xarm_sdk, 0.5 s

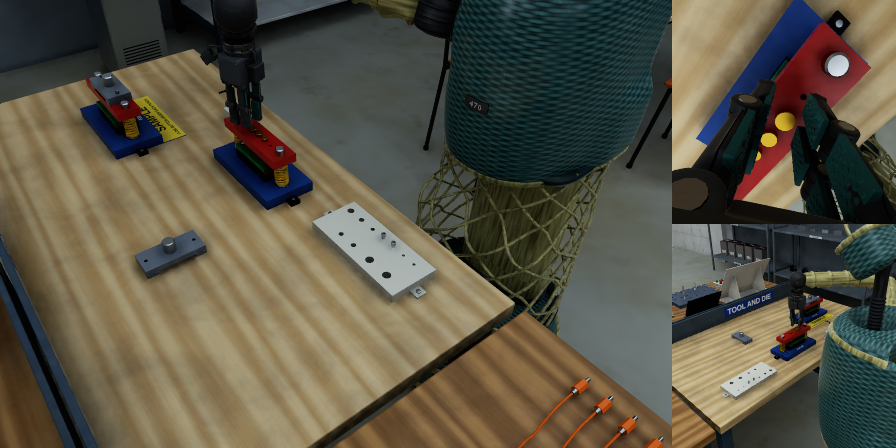R 580 -327 966, 0 -1 -100, -95 -30 0, 26. Base. Camera 1162 624 1632, -50 -56 -67, -75 66 1
arm.set_servo_cartesian([579.6, -327.5, 966.4, -180.0, -0.6, -72.4])
arm.set_gripper_position(196)
base.move(0.0, 0.0, 0.0)

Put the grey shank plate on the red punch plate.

arm.set_servo_cartesian([667.4, -287.1, 962.1, -180.1, -0.4, -53.3])
